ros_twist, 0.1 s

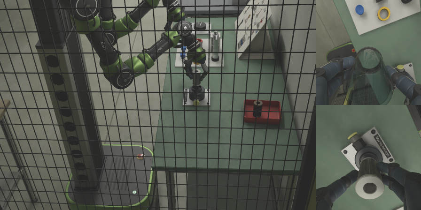R 486 19 131, 0 0 -100, -87 49 0, 29, tips 0 -24 145, 12 22 146, -12 23 147. L 386 239 217, 0 0 -100, 90 -44 0, 47, tips 0 34 144, 12 -31 146, -12 -30 146. Base. Camera 527 -1562 1222, -11 78 -62, 99 9 -6

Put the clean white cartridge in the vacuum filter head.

right_twist: {linear: {x: -0.004, y: 0.000, z: -0.029}, angular: {x: 0.00, y: 0.00, z: 0.00}}
right_gripper: {position: 0.014}
right_thumb: {thumb_x: 0.000, thumb_y: 0.000, thumb_z: 0.000}
right_index: {index_x: 0.000, index_y: 0.000, index_z: 0.000}
right_middle: {middle_x: 0.000, middle_y: 0.000, middle_z: 0.000}
left_twist: {linear: {x: 0.000, y: 0.000, z: 0.000}, angular: {x: 0.00, y: 0.00, z: 0.00}}
left_gripper: {position: 0.032}
left_thumb: {thumb_x: 0.000, thumb_y: 0.000, thumb_z: 0.000}
left_index: {index_x: 0.000, index_y: 0.000, index_z: 0.000}
left_middle: {middle_x: 0.000, middle_y: 0.000, middle_z: 0.000}
cmd_vel: {linear: {x: 0.000, y: 0.000}, angular: {z: 0.00}}
